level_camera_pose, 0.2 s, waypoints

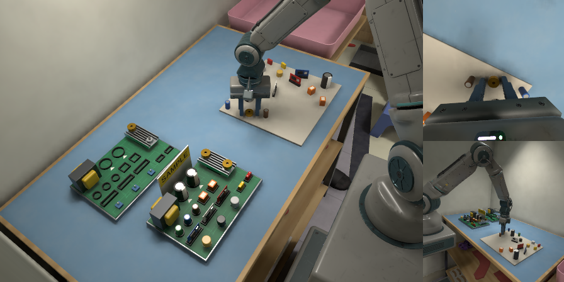R 67 750 756, 0 100 1, -100 0 5, 36. Base. Camera 774, -5 76 65, 100 6 0
R517688439500600501400500505036 B500500500

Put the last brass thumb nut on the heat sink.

R517687439500600501400500505000
